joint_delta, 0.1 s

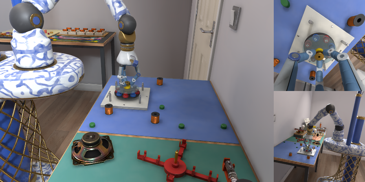R joints -65 51 -56 125 66 44 143, 407 118 83, 0 -1 -100, -100 0 0, 24, tips 0 -20 147, 17 10 147, -18 11 146. Torso joints 580. Base. Camera 547 -768 471, -10 90 -44, 99 11 1

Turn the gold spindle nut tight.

R500500500500499500499502t500498499i501501499m500500499 B500500500
